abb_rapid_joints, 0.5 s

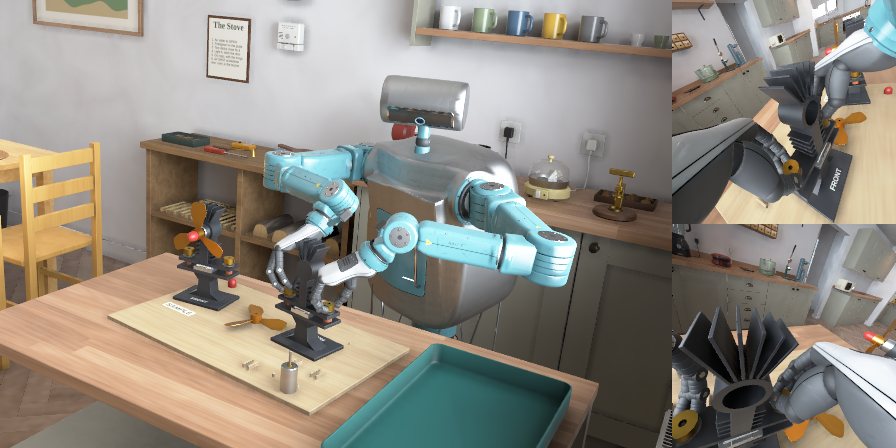R joints 104 -3 -90 90 47 -89 128, 555 126 132, 19 39 -90, 90 -44 0, 4, tips 19 40 122, 21 51 122, 4 67 126. L joints 94 70 -78 114 87 -53 34, 525 233 127, -11 -33 -94, -95 30 0, 17, tips 19 -31 124, 18 -66 126, 4 -60 124. Torso joints 199. Base. Camera 1312 1338 707, -55 -78 -29, -83 56 7
T_ROB_R: MoveAbsJ [103.9,-3.0,-89.9,89.6,46.6,-89.1,127.8], vmax, fine, tool0;
T_ROB_R: g_MoveTo 3.8;
T_ROB_R: Set_thumb [18.5,39.8,121.6];
T_ROB_R: Set_index [21.0,50.7,121.5];
T_ROB_R: Set_middle [4.2,66.6,125.7];
T_ROB_L: MoveAbsJ [94.3,69.8,-77.7,114.2,87.5,-53.4,33.5], vmax, fine, tool0;
T_ROB_L: g_MoveTo 16.7;
T_ROB_L: Set_thumb [19.1,-31.1,123.9];
T_ROB_L: Set_index [18.5,-66.0,125.5];
T_ROB_L: Set_middle [3.6,-59.6,123.6];
Set_torso [198.8];
Set_base [0.0,0.0,0.0];

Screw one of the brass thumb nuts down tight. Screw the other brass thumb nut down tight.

T_ROB_R: MoveAbsJ [103.7,-3.0,-90.3,89.6,46.7,-89.7,127.9], vmax, fine, tool0;
T_ROB_R: g_MoveTo 35.0;
T_ROB_R: Set_thumb [14.8,23.8,124.6];
T_ROB_R: Set_index [20.1,79.4,126.2];
T_ROB_R: Set_middle [4.0,70.0,125.4];
T_ROB_L: MoveAbsJ [94.5,69.9,-77.6,114.3,87.9,-53.8,33.3], vmax, fine, tool0;
T_ROB_L: g_MoveTo 26.5;
T_ROB_L: Set_thumb [19.4,-26.3,123.8];
T_ROB_L: Set_index [17.2,-71.1,124.7];
T_ROB_L: Set_middle [3.6,-64.5,123.6];
Set_base [0.1,0.0,0.0];
